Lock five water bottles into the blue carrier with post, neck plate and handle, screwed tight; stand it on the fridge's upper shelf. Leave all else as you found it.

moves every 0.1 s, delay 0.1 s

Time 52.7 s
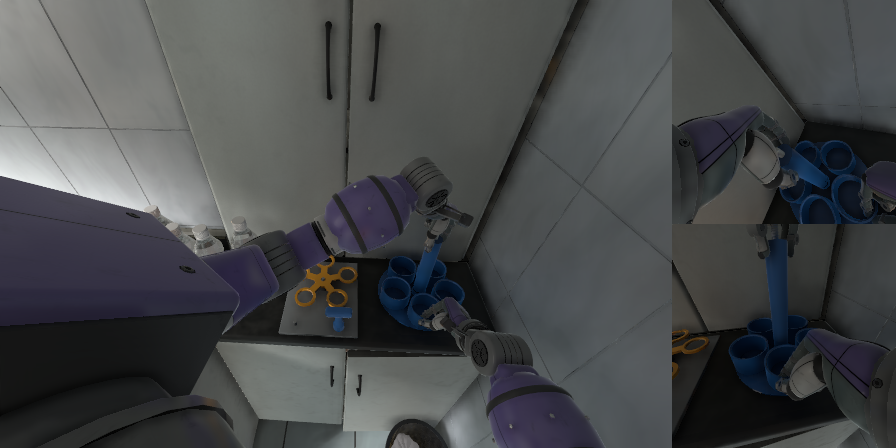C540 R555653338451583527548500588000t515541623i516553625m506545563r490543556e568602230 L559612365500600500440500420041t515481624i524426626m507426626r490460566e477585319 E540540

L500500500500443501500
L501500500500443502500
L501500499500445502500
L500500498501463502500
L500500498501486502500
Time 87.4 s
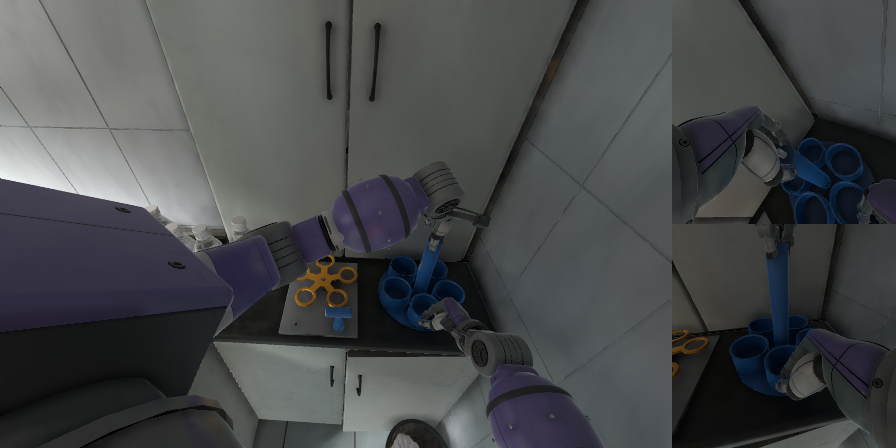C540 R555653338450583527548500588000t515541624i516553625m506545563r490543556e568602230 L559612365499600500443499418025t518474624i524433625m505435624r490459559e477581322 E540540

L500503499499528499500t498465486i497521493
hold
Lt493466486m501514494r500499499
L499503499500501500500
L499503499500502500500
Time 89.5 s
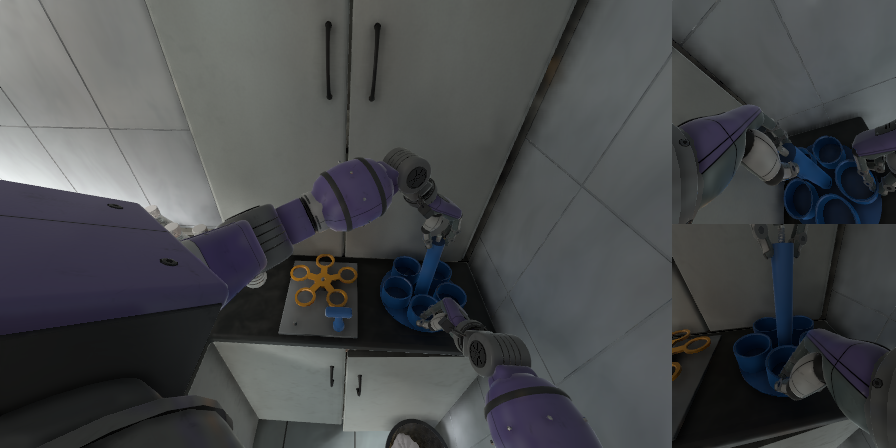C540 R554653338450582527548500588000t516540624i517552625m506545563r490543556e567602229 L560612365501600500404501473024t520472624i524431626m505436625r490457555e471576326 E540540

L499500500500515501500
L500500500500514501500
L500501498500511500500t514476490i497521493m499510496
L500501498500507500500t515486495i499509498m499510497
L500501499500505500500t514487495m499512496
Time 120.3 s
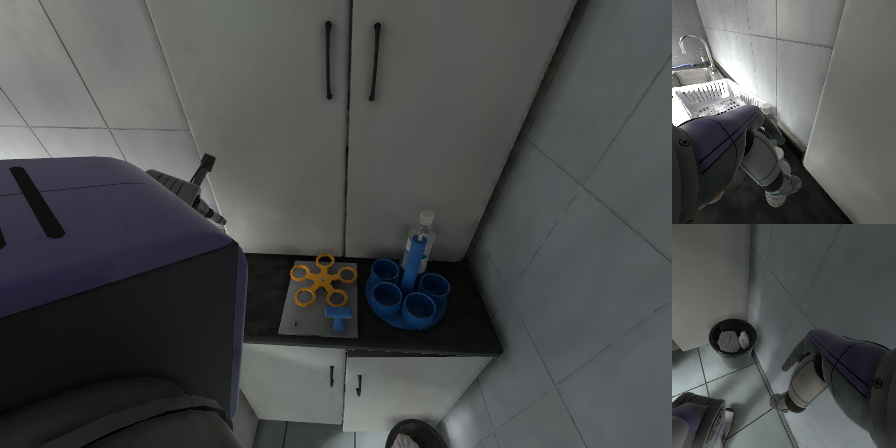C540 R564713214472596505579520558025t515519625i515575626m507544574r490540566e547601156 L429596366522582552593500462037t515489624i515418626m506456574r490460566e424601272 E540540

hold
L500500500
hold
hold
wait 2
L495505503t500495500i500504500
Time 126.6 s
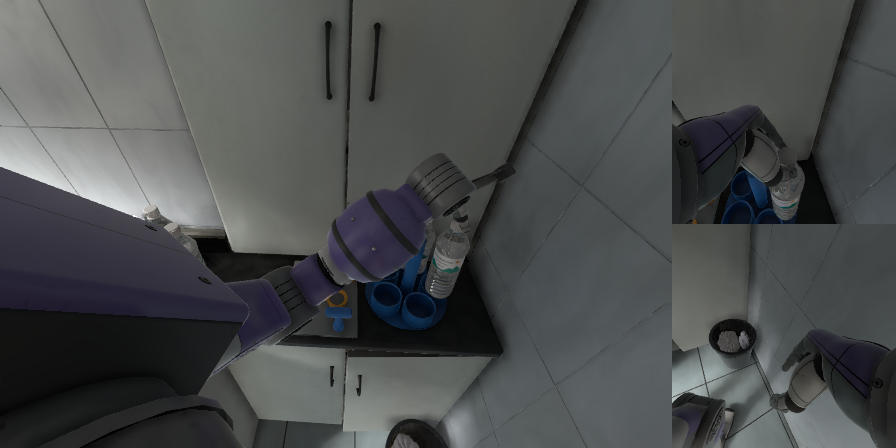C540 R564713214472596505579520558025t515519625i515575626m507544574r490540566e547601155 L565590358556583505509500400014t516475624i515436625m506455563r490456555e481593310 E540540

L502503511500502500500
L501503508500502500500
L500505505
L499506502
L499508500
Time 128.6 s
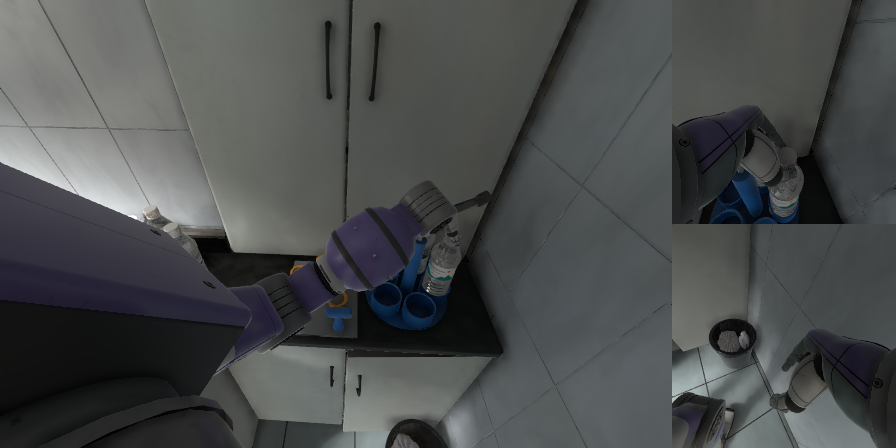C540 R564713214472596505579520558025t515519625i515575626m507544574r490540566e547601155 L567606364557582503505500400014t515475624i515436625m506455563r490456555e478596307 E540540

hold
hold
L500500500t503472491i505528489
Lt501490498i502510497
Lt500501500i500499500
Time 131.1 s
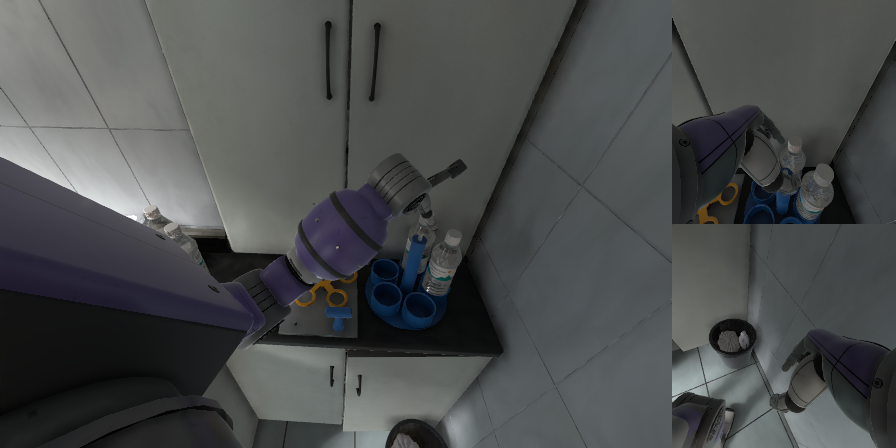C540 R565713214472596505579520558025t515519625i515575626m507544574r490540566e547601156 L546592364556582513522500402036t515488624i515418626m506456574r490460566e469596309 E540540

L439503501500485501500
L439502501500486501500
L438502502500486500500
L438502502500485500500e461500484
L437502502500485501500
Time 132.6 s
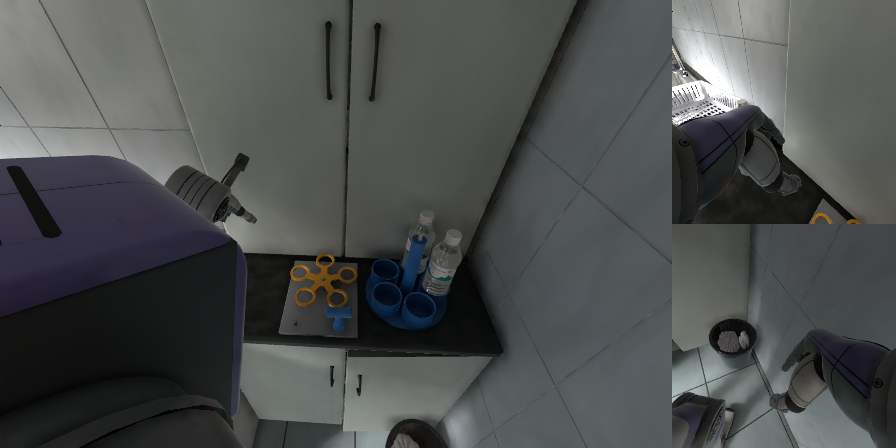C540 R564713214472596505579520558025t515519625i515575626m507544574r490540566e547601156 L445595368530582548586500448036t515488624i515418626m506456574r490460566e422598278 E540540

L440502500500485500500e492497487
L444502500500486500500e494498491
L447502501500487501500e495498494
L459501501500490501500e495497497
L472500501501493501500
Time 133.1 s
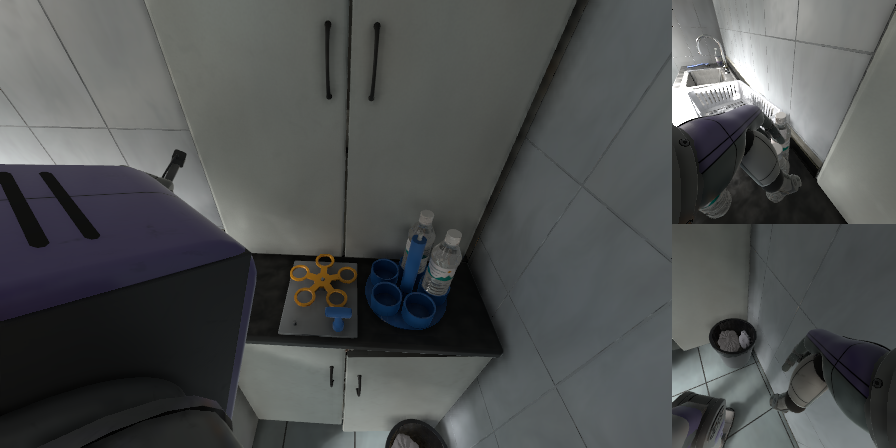C540 R564713214472596505579520558025t515519625i515575626m507544574r490540566e547601155 L414596367517582554596499471036t515488624i515418626m506456574r490460566e418597271 E540540

L486501501500496501500
hold
L500500500
hold
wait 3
L495505501t500495500i500505500
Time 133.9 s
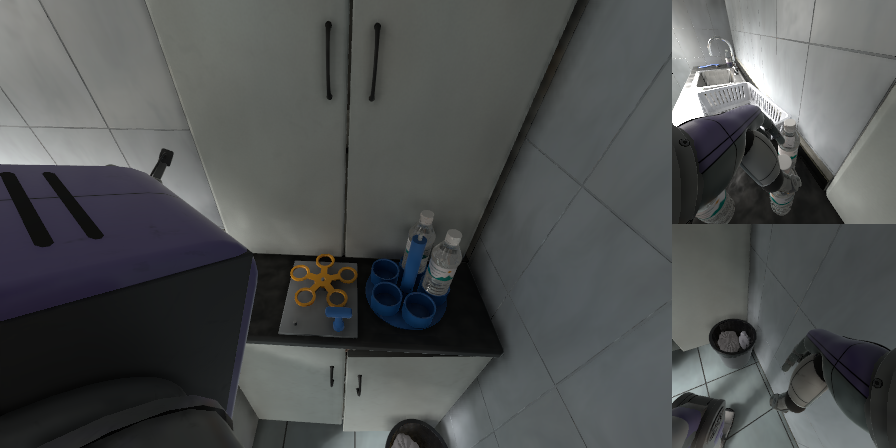C540 R564713214472596505579520558025t515519625i515575626m507544574r490540566e547601156 L408596368513583555597500476036t515488624i515418626m506456574r490460566e417596271 E540540

L491512503
L490518503i500505500
L492521502t500496500i500505500
L496520501i500505500
L499516501t500496500i500506500
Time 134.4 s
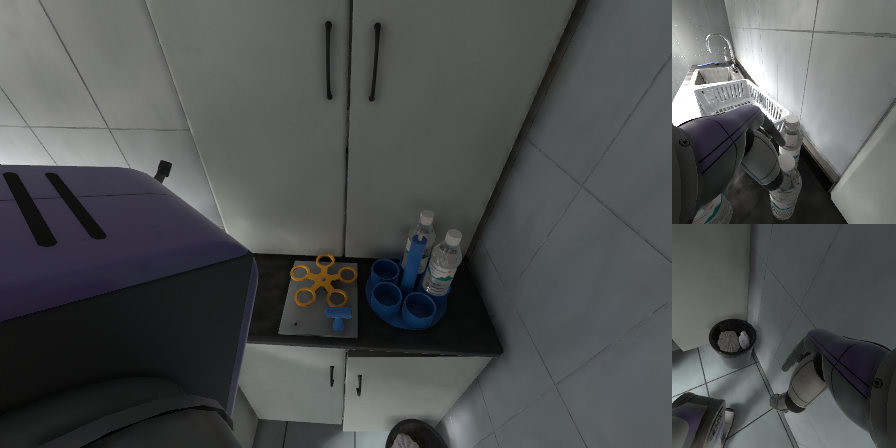C540 R564713214472596505579520558025t515519625i515575626m507544574r490540566e547601156 L404604369514583555597500476027t516483624i515425626m506456574r490460566e419598268 E540540

L500509500t500496500i500506500
Li500506500
Lt500496500i500506500
Li500506500
Lt499496500i500506500
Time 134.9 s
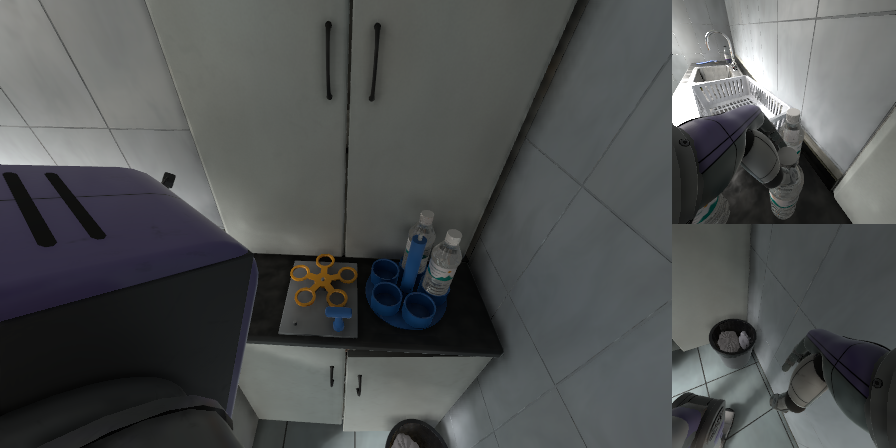C540 R564713214472596505579520558025t515519625i515575626m507544574r490540566e547601156 L404607369513583555597500476018t516478624i515433626m506456574r490460566e419599267 E540540

Lt500495499i501508498
Lt501481495i503520493m500500497r500500498
Lt503468489i506531486r500500497
Lt503464486i506533483m500500497
Lt504463486i507534483m500500497r500500497
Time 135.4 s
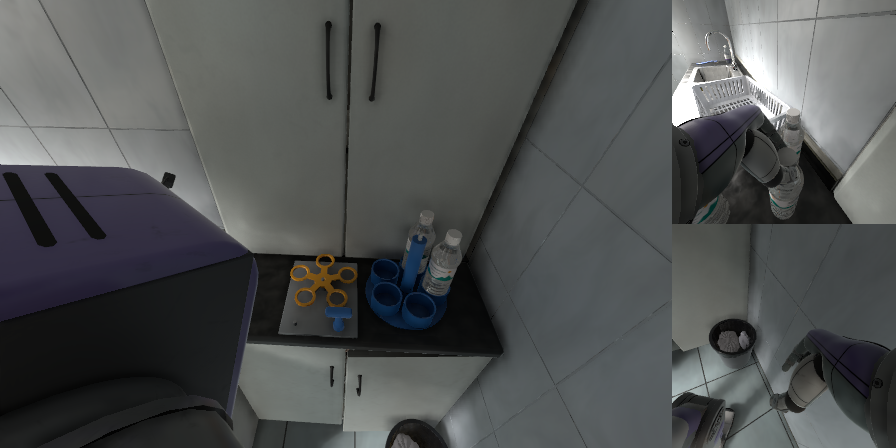C540 R564713214472596505579520558025t515519625i515575626m507544574r490540566e547601156 L404607369513583555597500476015t515476624i515436625m506456572r490459564e419599267 E540540

Lt504464486m500500497r500500497
Lm500500497
L500499500m500500497r500500497
L500493500
L500485500m500500497r500499497e494495505
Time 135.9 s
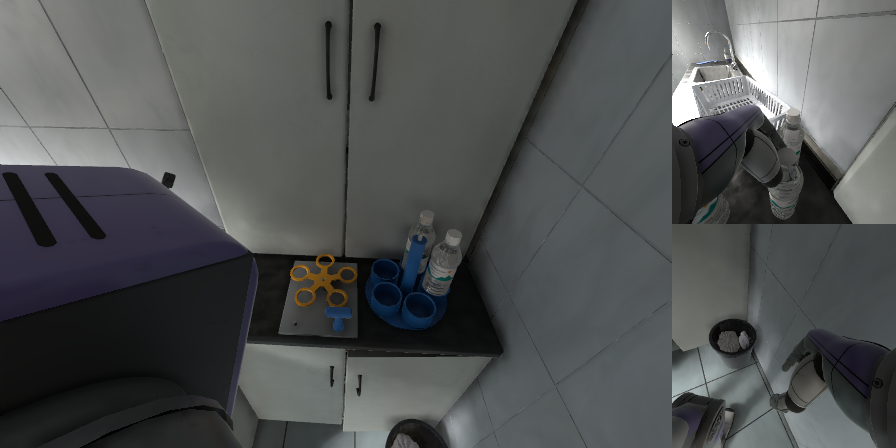C540 R564713214472596505579520558025t515519625i515575626m507544574r490540566e547601156 L404607369513583555597500476014t515476624i515437625m507456568r490459560e419599267 E540540

L500475501e491492508
L500469499m500500497r500499498e491491511
L503468499500501499500e493492512
L506474500500502499500e494493511
L509481500500503500500t507464485m500499499r500499499
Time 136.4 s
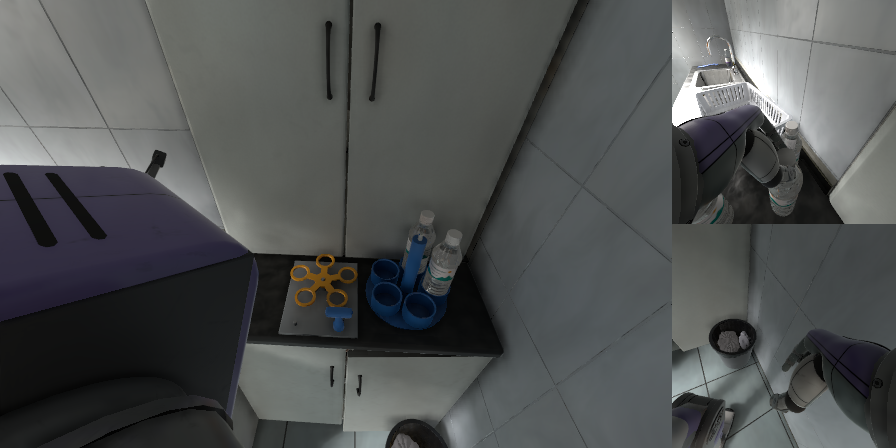C540 R565713214472596505579520558025t515519625i515575626m507544574r490540566e547601156 L405596369514583555597499476014t514476624i515437625m507456564r490458556e416595271 E540540

L513488500500503501500
L519493501500504500500
L526497501500506500500
L533498501500508500500
L538498501500509500500
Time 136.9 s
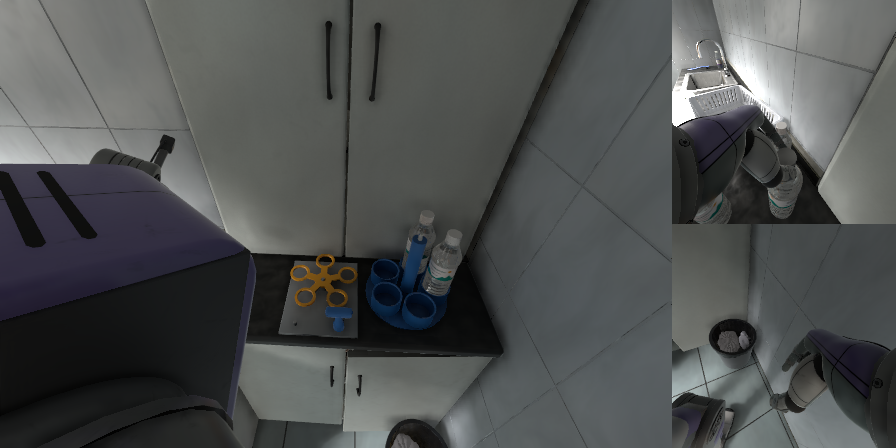C540 R565713214472596505579520558025t515519625i515575626m507544574r490540566e547601155 L414590369518582554595500468015t515475624i515437625m507455563r490457556e416594274 E540540

L543498502500510499500e502500507
L546498502500511499500e502499509
L548498502500512500500e504500512
L552498503500512500500e506500516
L554498503500513499500e507499518
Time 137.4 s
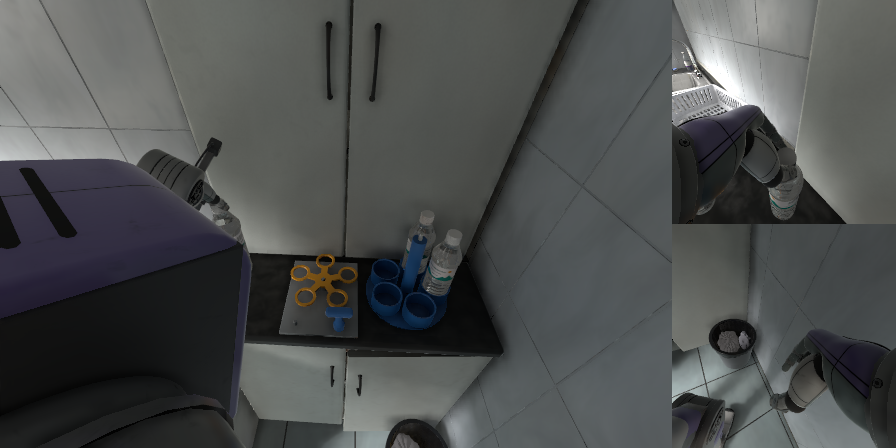C540 R565713214472596505579520558025t515519625i515575626m507544574r490540566e547601156 L438590371528583549587500451015t516475624i515437625m507455563r490457556e418594279 E540540

L554498503500513499500e509499520
L553499502500513500500e510498521
L553498502500513500500e512498523
L553497503500513499500e515497524
L554498503500513499500e518498524
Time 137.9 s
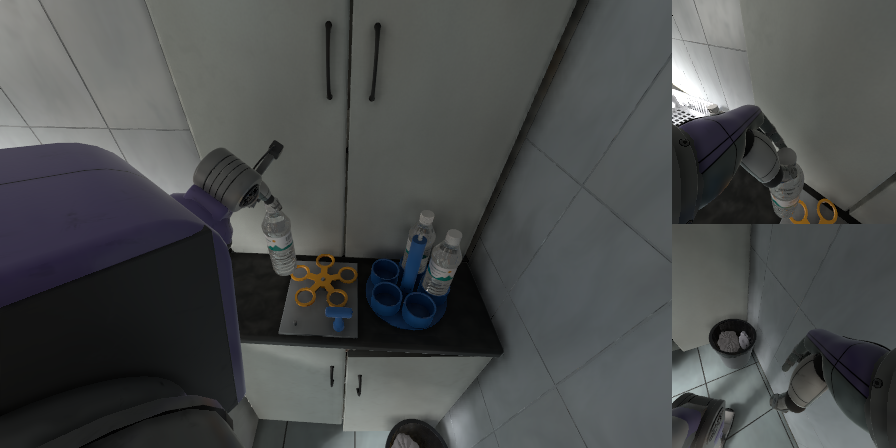C540 R564713214472596505579520558025t515519625i515575626m507544574r490540566e547601155 L471590373539583540571500430015t516475624i515437625m507455563r490457556e425593294 E540540

L552497503501512499500e520498523
L552498503500512499500
L553497504500513499500
L554498503500513500500
L550498503500512500500
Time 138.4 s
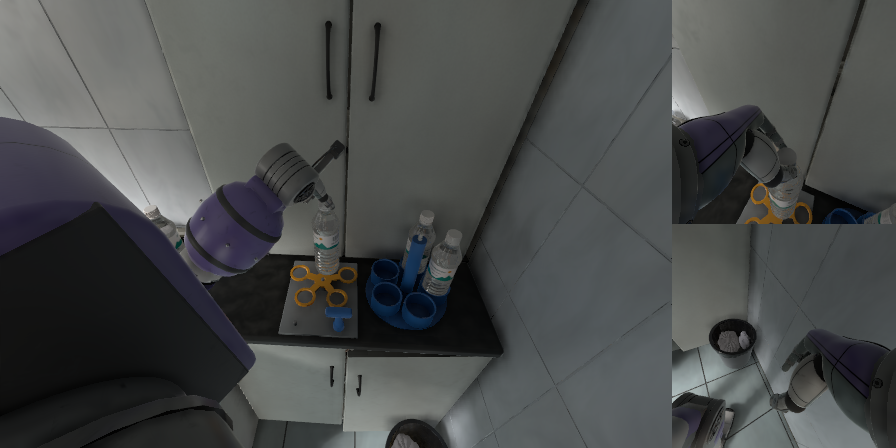C540 R564713214472596505579520558025t515519625i515575626m507544574r490540566e547601155 L498590374547582531555500416015t516475624i515437625m507455563r490457556e436592304 E540540

L547498503500512499500
L545498502500511499500
L541498502500510499500
L535498502500508499500
L528498502501507499500
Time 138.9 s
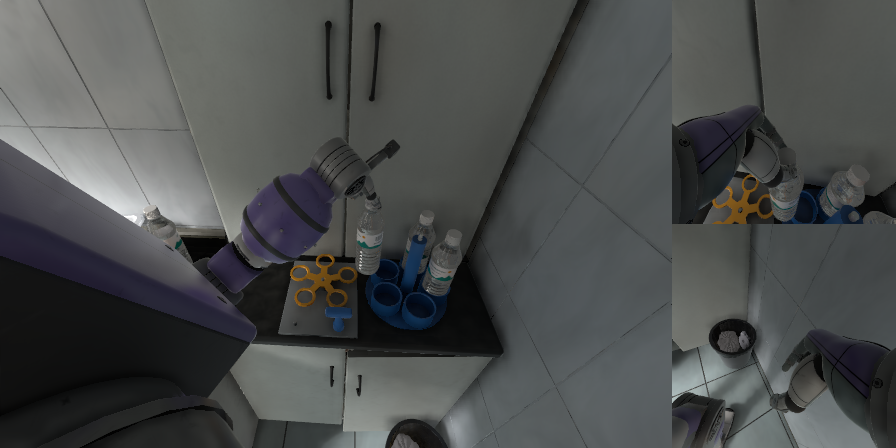C540 R564713214472596505579520558025t515519625i515575626m507544574r490540566e547601155 L523590376552583520536500407015t516475624i515437625m507455563r490457556e451592312 E540540

L521500501501505499500t503464485e511497505
L514502500500503500500
L510503500500502500500
L507503500500502499500
L503505500
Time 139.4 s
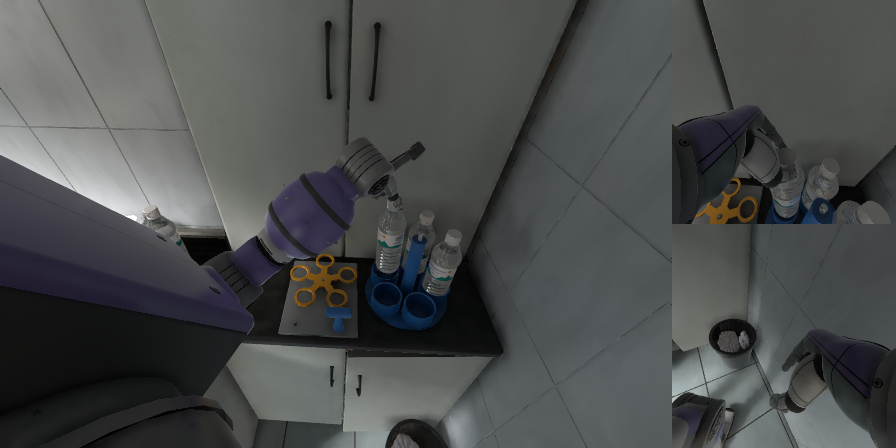C540 R564713214472596505579520558025t515519625i515575626m507544574r490540566e547601155 L535591376554582516528500404015t515475624i515437625m507455563r490457556e458591314 E540540

L500507500
L500508500
L500508499
L500505499
hold
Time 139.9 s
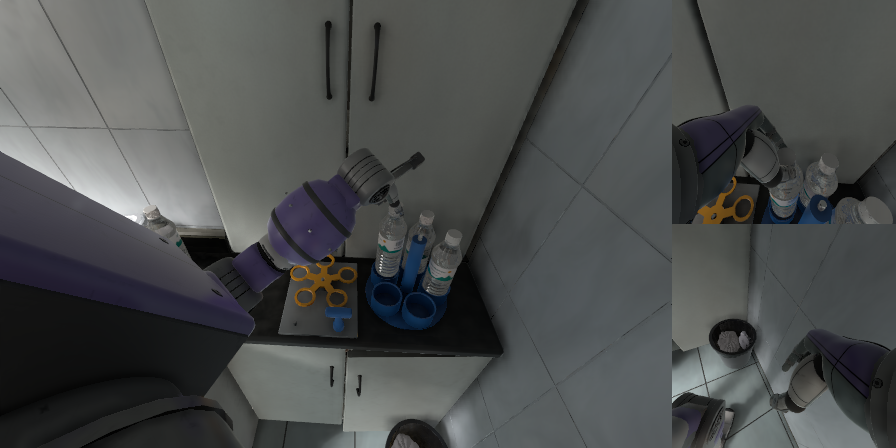C540 R564713214472596505579520558025t515519625i515575626m507544574r490540566e547601155 L536596376555582516527500404014t514475624i515437625m507455563r490457556e458593312 E540540

hold
hold
L499504500
L499510501
L500514501
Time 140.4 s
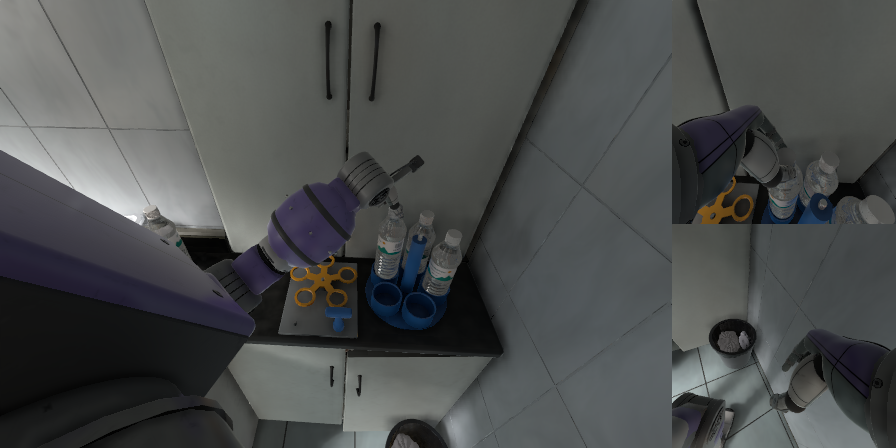C540 R564713214472596505579520558025t515519625i515575626m507544574r490540566e547601155 L536597376555582516527500404014t514475624i515436625m507455563r490457556e457593311 E540540

L500513501
L499512501t506464485i506533484
L499509500
L500505499
L500502499
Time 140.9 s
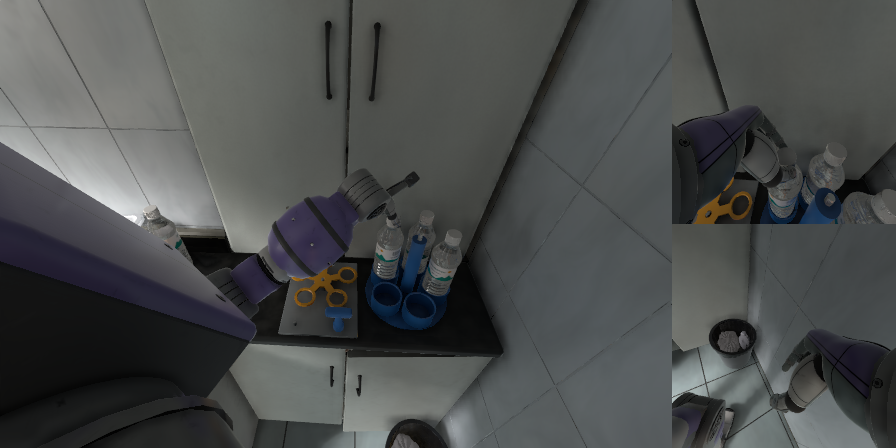C540 R564713214472596505579520558025t515519625i515575626m507544574r490540566e547601155 L536605377555582515527500404014t515475624i516436625m507455563r490457556e456595309 E540540

L500500500
hold
hold
L500500500t505473491i504526489
Lt502490498i501509498
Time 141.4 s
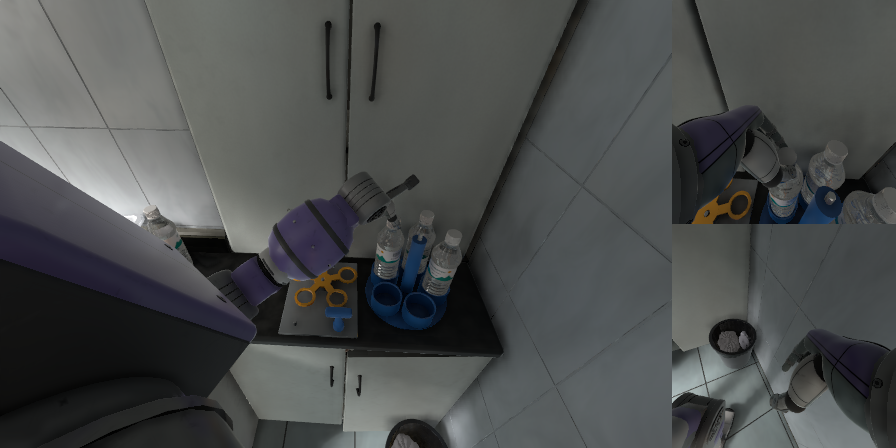C540 R564713214472596505579520558025t515519625i515575626m507544574r490540566e547601155 L536606377555582515527500404014t515475624i517436625m507455563r490457556e456596309 E540540

Lt499500500i501500500
Lt499501500i501499500
Lt499501500i501499500
Lt500502500i501499500
Lt500504500i501496500m500501502r500501502
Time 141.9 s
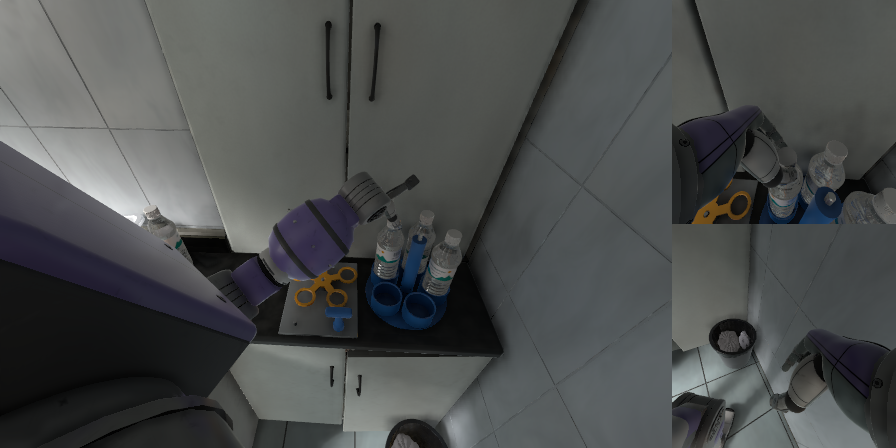C540 R564713214472596505579520558025t515519625i515575626m507544574r490540566e547601156 L536606377555582516527500404018t515477624i516433626m507455563r490457556e456596309 E540540

Lt500508499i500489499m500501505r500501505
Lt500511500i499482499m500502507r500501506
Lt500508500i499486499m500501507r500501506
Li499495500m499500506r500501505
Lr500501504
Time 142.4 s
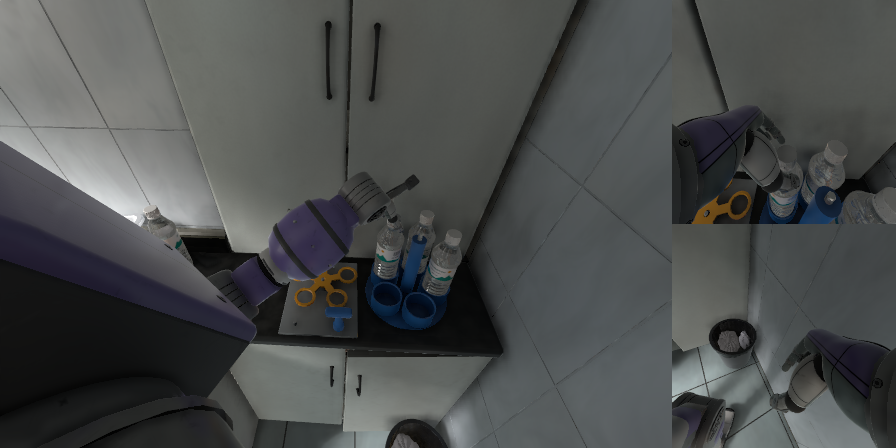C540 R564713214472596505579520558025t515519625i515575626m507544574r490540566e547601156 L536606377555582516527500404036t515488624i516416625m507457570r490459562e456596309 E540540

Li499503500
Lm500500501
L500498500i500501500
L500486500
L497473500
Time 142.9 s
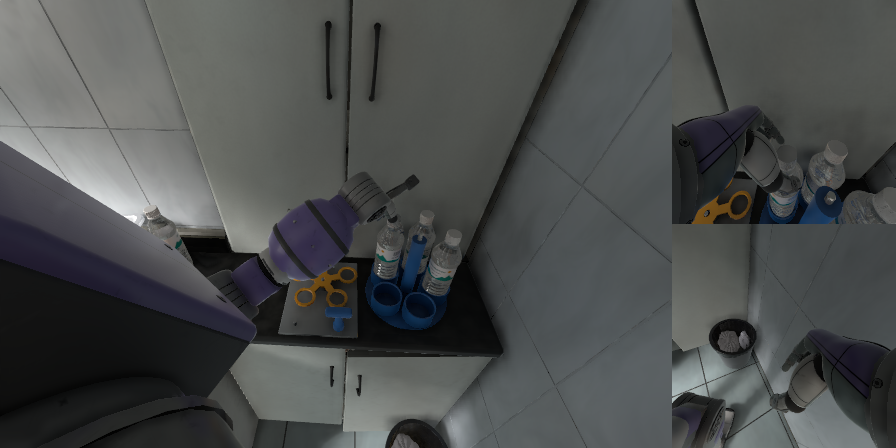C540 R564713214472596505579520558025t515519625i515575626m507544574r490540566e547601156 L536605377555582515527500404037t515489624i515418625m506457574r490460566e457595309 E540540

L484468500500497500500e493489511
L468471501500493501500
L453483502500490500500
L443496503500488500500
L439501503500487500500
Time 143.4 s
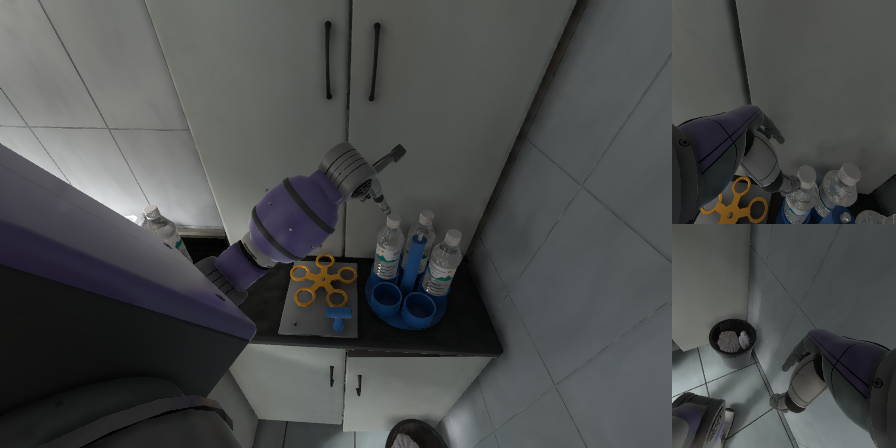C540 R564713214472596505579520558025t515519625i515575626m507544574r490540566e547601156 L520592378553582522538500408037t515489624i515418625m506457574r490460566e446592310 E540540

L438501503500486500500
L438502503500486501500
L438502504499486501500e466496481
L438502504499486500500e469496480
L438502503500486501500
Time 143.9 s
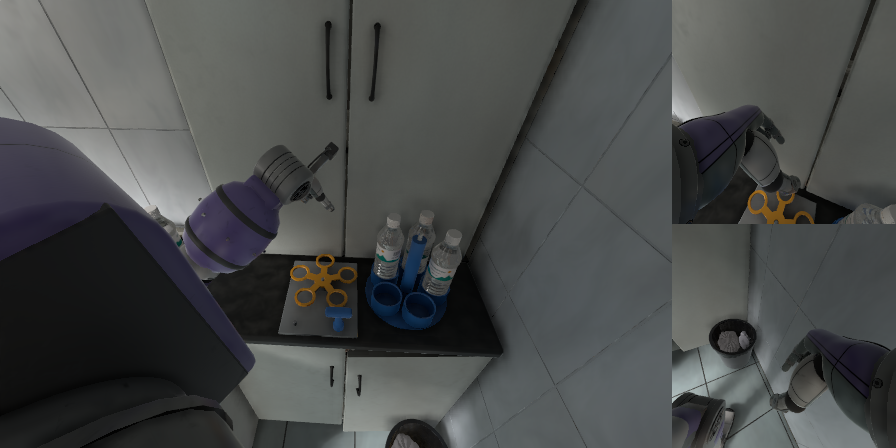C540 R564713214472596505579520558025t515519625i515575626m507544574r490540566e547601156 L489593380546582533558500419037t515489624i515418625m506457574r490460566e431591302 E540540

L439502503500486501500
L439501503500486500500
L438503504500486500500
L438503504500486501500e487499482
L439502503500486501500e488497485
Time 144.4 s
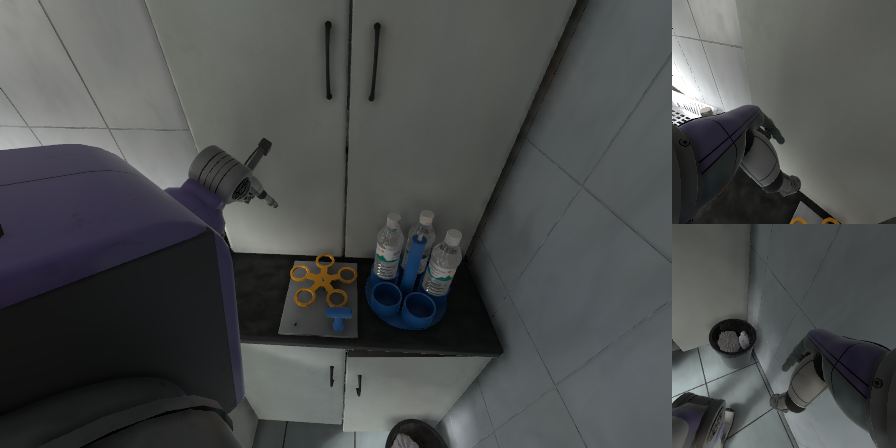C540 R564713214472596505579520558025t515519625i515575626m507544574r490540566e547601156 L455593382537582544577500436037t515489624i515418625m506457574r490460566e420592289 E540540

L438502503500486501500e490498487
L439502504500486501500e493498491
L439502504500486500500e494497494
L439501504500486500500e494496496
L439503503500486501500e494495499
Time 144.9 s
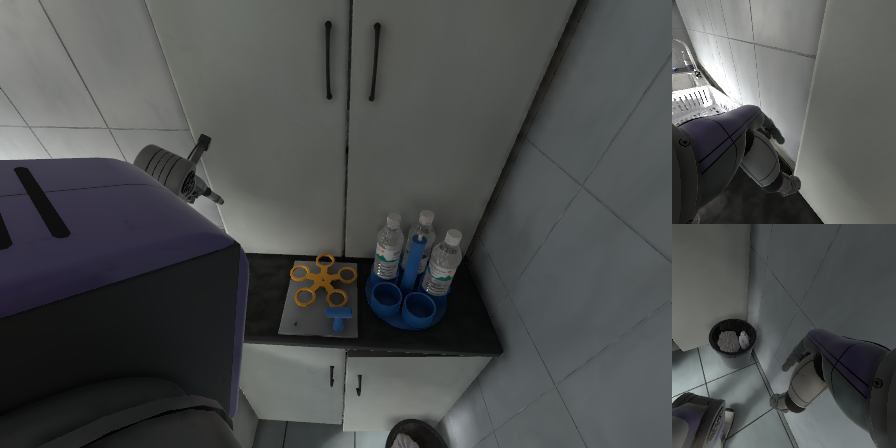C540 R565713214472596505579520558025t515519625i515575626m507544574r490540566e547601156 L421594384524582552591500458037t515489624i515418625m506457574r490460566e415590283 E540540

L441501503500487501500
L446501503500488501500
L459501503500490501500
L472501502500493501500
L486500501501496500500
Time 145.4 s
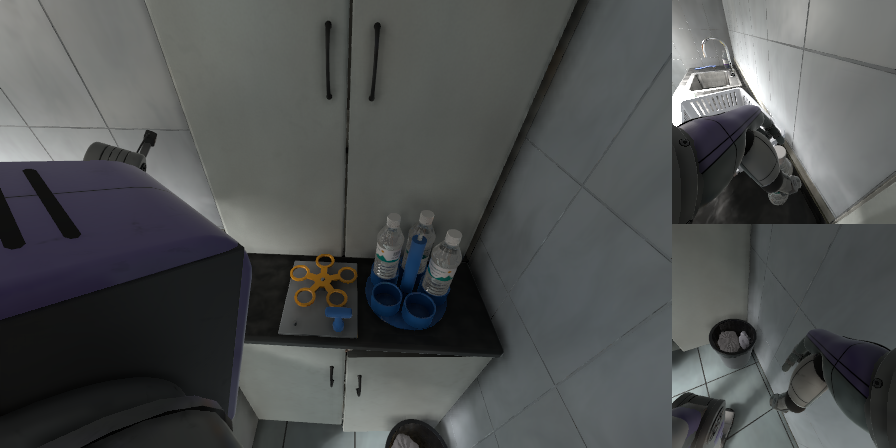C540 R564713214472596505579520558025t515519625i515575626m507544574r490540566e547601155 L391595385512583555598500479037t515489624i515418625m506457574r490460566e412587284 E540540

L495499501
hold
hold
hold
hold
hold
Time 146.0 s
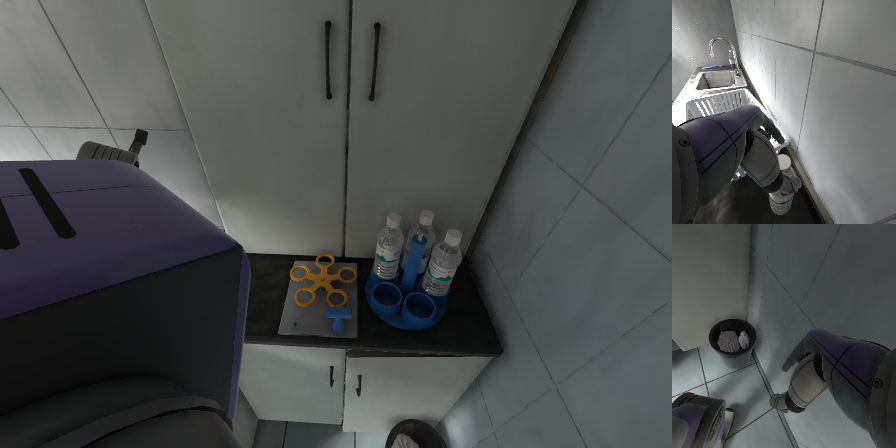C540 R564713214472596505579520558025t515519625i515575626m507544574r490540566e547601155 L387595385510582556598500482037t515489624i515418625m506457574r490460566e412587285 E540540

L495506501499500500500t500495500i500505500
L490513502
L490519502t500495500i500505500e499501496
L492523501t500496500i500505500
L495522500t500497500i500505500
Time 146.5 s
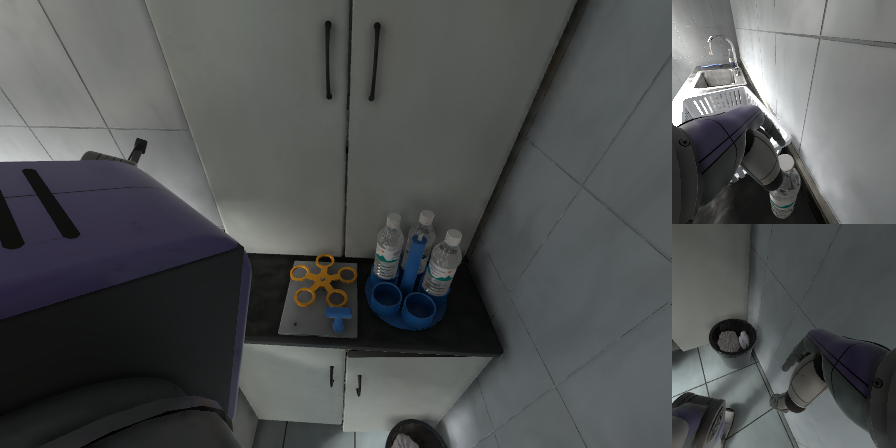C540 R564713214472596505579520558025t515519625i515575626m507544574r490540566e547601155 L383601386510583555598500482030t515484624i515423625m506457574r490460566e412587284 E540540

L498517500t500496500i500505500
L500510500t500496500i500504500
Lt500496500i500504500
Lt500496500i500504500
Lt500496500i500504500
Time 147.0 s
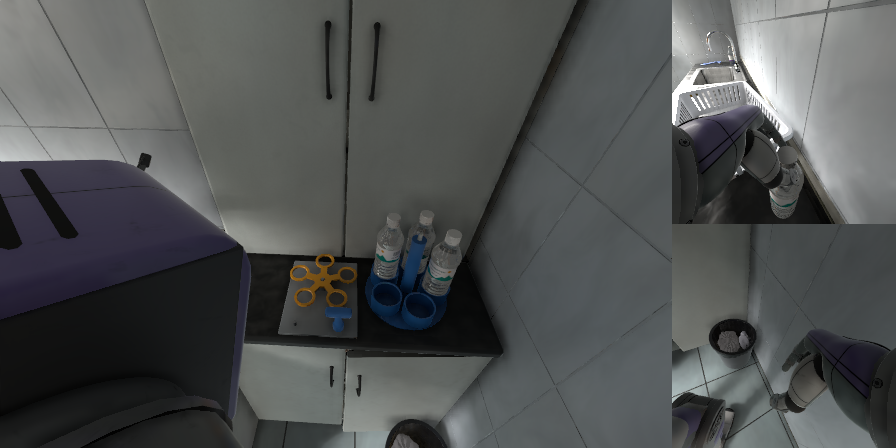C540 R564713214472596505579520558025t515519625i515575626m507544574r490540566e547601155 L383607386510583555598500482020t515478624i515430625m506457574r490460566e413589283 E540540

Lt500496500i500504500
Lt500496500i500505500
Lt500501500i500501500
Lt501487497i502513496m500500499r500500499
Lt502474491i504525490m500500497r500500497
Lt504464486i506534485
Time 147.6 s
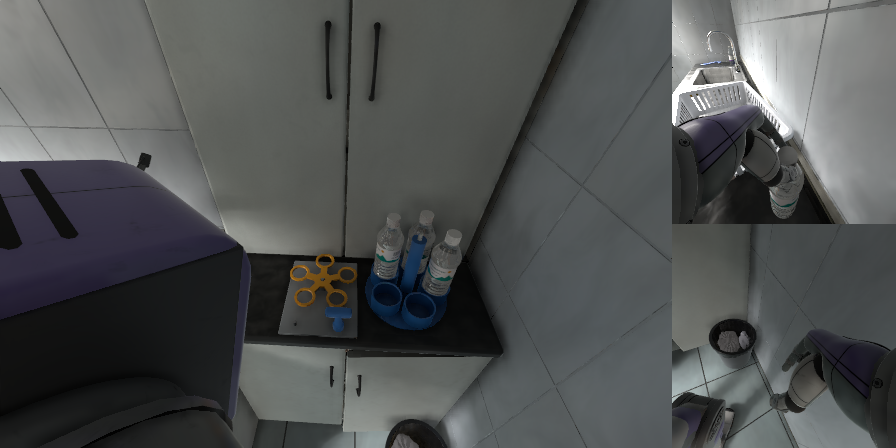C540 R564713214472596505579520558025t515519625i515575626m507544574r490540566e547601155 L383607386510583555598500482015t515475624i516434625m506457573r490460565e413589283 E540540

Li505532485m500500497r500500497
Li506533485m500500497r500500497
L500499500i506533485m500500497
L500493500m500500497r500500497
L500485500
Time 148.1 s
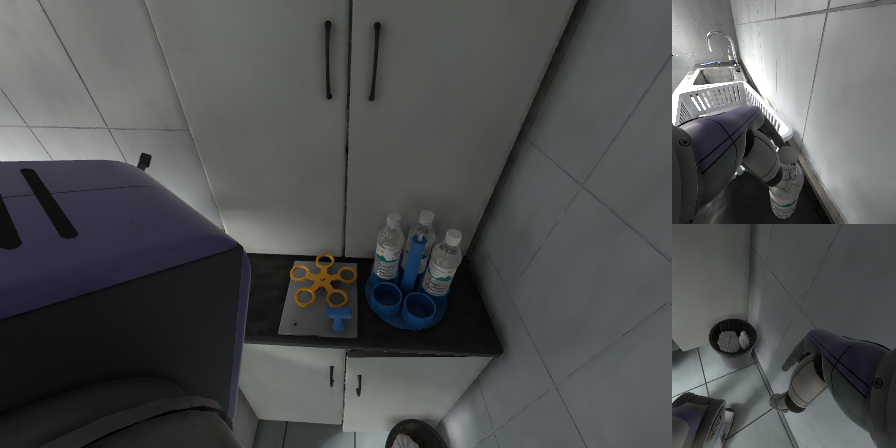C540 R564713214472596505579520558025t515519625i515575626m507544574r490540566e547601155 L383607386510583555598500482013t515474624i516435625m506457568r490460560e413589283 E540540

L500474501m500500497r500499497
L501467500
L503468499m500500497r500499498e493489506
L507473498500501501500e494491503
L510481497500503501500t507465486m500499498r500499499e497496501
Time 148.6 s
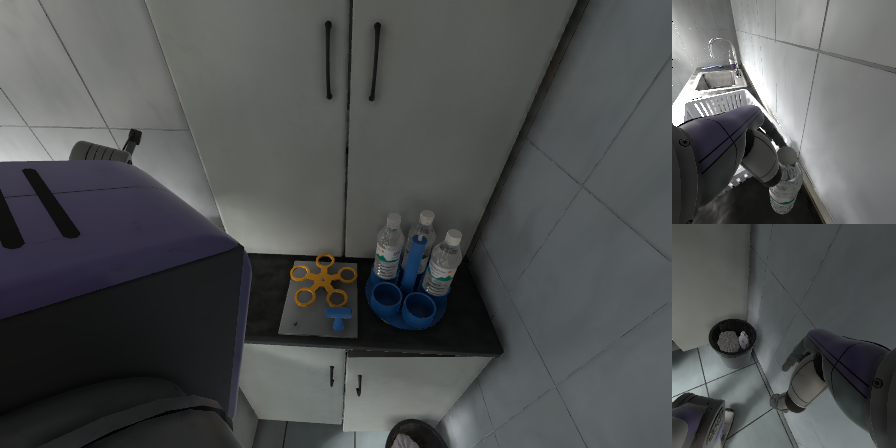C540 R565713214472596505579520558025t515519625i515575626m507544574r490540566e547601156 L384593386510583555598500482013t513473624i516435625m506457564r490458557e411585286 E540540

L513488497500504500500e498499498
L519494496500504500500
L526496495500506500500
L534499494500508500500t508465486m500499500r499499500
L539499493500509500500
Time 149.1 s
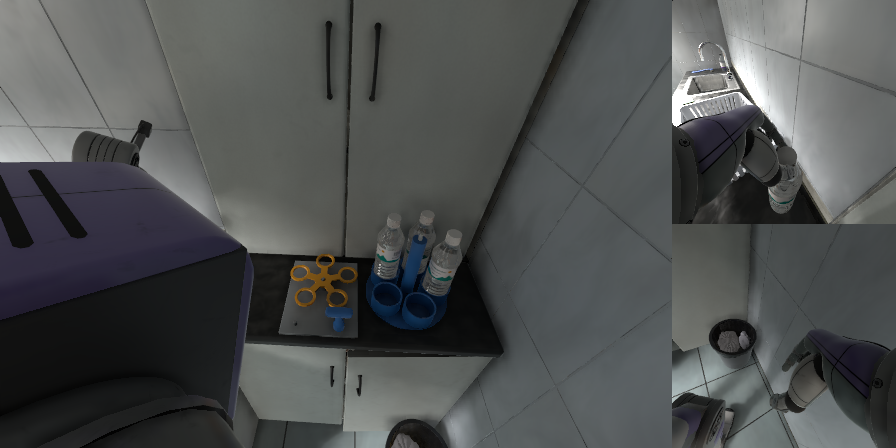C540 R565713214472596505579520558025t515519625i515575626m507544574r490540566e547601155 L394590384514583554596501474013t513473624i516435625m506456563r490458556e411586284 E540540

L545499492500510499500e503506494
L547498491500511499500e502505494
L551499490500512500500e503505496
L555498490500513500500e504505498
L554498491500513499500e505504501
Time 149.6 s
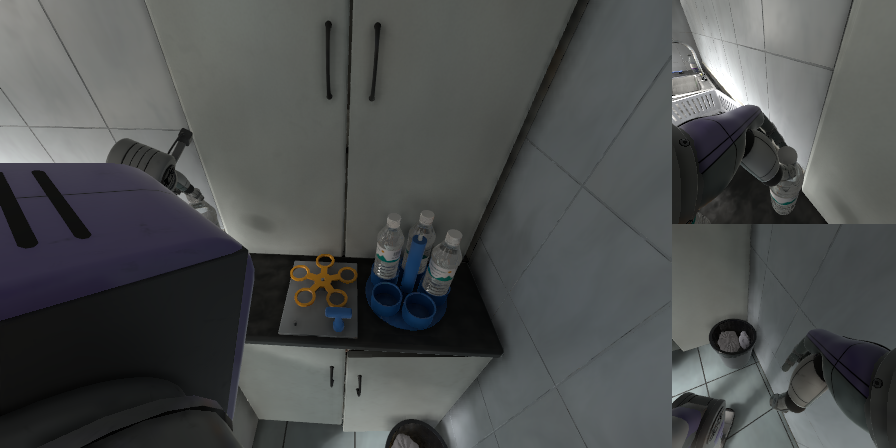C540 R564713214472596505579520558025t515519625i515575626m507544574r490540566e547601155 L424591379526583550588501452014t514473624i516435625m506455563r489457556e413590281 E540540

L554498491500513499500e505503504
L554499490499513500500e505502507
L554499490499513500500e505501509
L555498490500513499500e506500511
L555499490500513499500e507500513
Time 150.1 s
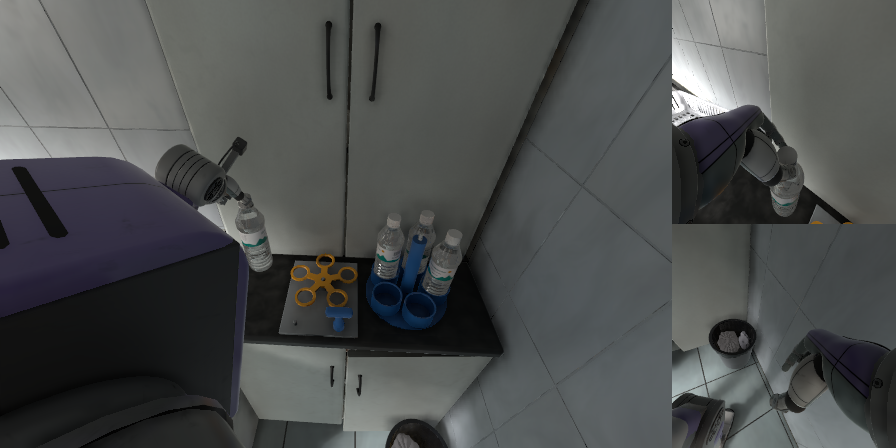C540 R565713215472596505579520558025t515519625i515575626m507544574r490540566e547601156 L452591375536583543576500435014t515473624i516435625m506455563r489457556e416591284 E540540

L554499489500513500500t507465485e508500516
L555498488500514500500e510499518
L554498487500513499500e513500519
L554497487500513499500e516500520
L553499486499513500500e519501520
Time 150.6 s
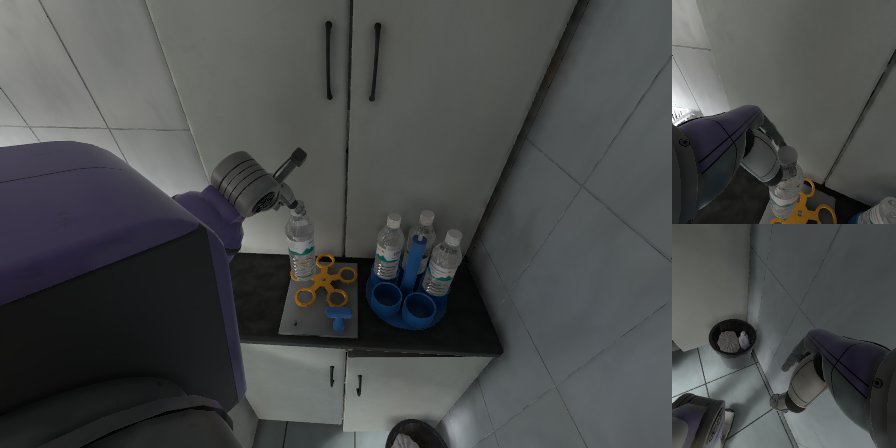C540 R564713214472596505579520558025t515519625i515575626m507544574r490540566e547601155 L485591367546583531556500417014t516473624i516434625m506455563r489457556e423591295 E540540

L554497485500513499500e522502520
L553499484500513499500
L554499483500514500500
L555498483500514499500
L553499484499513499500
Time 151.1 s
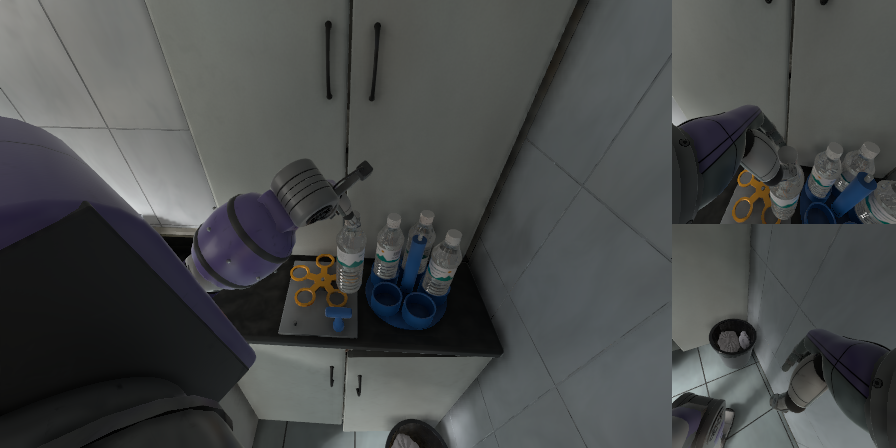C540 R564713214472596505579520558025t515519625i515575626m507544574r490540566e547601155 L515591359552583519534500406014t517473624i516434625m506455563r489457556e438593305 E540540

L550498484500512499500
L547498485500511499500
L543498487500511500500e530501508
L540498489500510500500e527499507
L534498491500508499500e523499505
